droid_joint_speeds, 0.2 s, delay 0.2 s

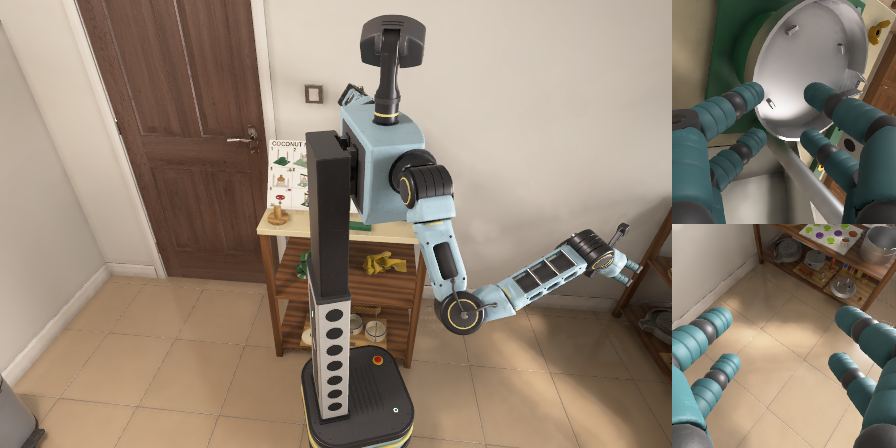R joints 1 36 13 113 -125 63 -106, 557 -340 275, 78 28 -56, 34 -94 0, 66, tips 19 -41 131, 19 41 131, -19 41 131, -19 -41 131. L joints 20 90 -53 60 -46 82 -133, 304 571 155, 0 -53 -85, 0 -85 53, 25, tips 19 20 131, 19 -21 131, -19 -21 131, -19 20 131. Torso joints 848. Base. Camera -278 -926 907, 17 81 -56, 98 -21 0

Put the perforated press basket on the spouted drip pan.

[0.01, 0.00, -0.01, -0.01, 0.00, 0.00, 0.00, 0.41, 0.000, 0.000, 0.000, 0.000, 0.000, 0.000, 0.000, 0.000, 0.000, 0.000, 0.000, 0.000, 0.62, -0.32, 0.54, 0.03, -0.52, 0.08, -0.09, 0.78, 0.000, 0.000, 0.000, 0.000, 0.000, 0.000, 0.000, 0.000, 0.000, 0.000, 0.000, 0.000, 0.000, 0.000, 0.000, 0.00]
